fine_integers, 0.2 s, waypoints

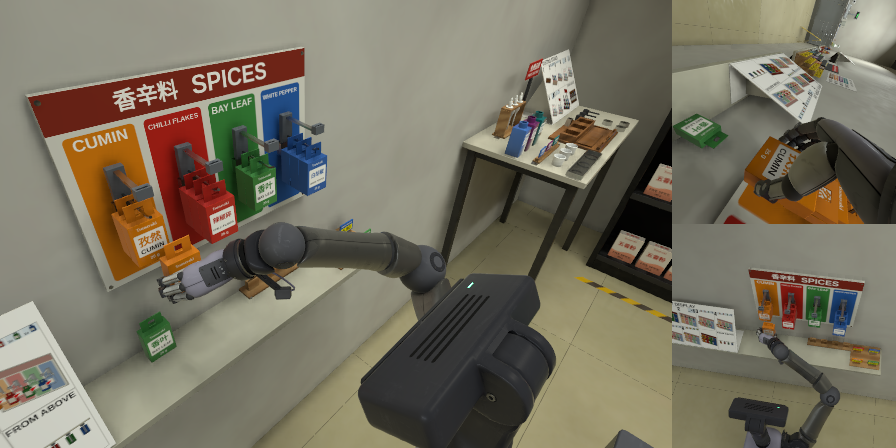R 536 67 1035, 83 -1 -56, 1 100 0, 54, tips 13 5 104, 18 71 105, 3 72 105, -11 71 102. Base. Camera 32 271 1522, 53 -61 -58, -73 -68 4
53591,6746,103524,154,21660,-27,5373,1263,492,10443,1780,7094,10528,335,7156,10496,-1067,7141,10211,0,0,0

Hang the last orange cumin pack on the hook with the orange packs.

52833,8966,109041,88,21654,25,3884,1288,1472,10434,1756,6574,10519,341,6928,10477,-1061,7005,10255,14,-3,0
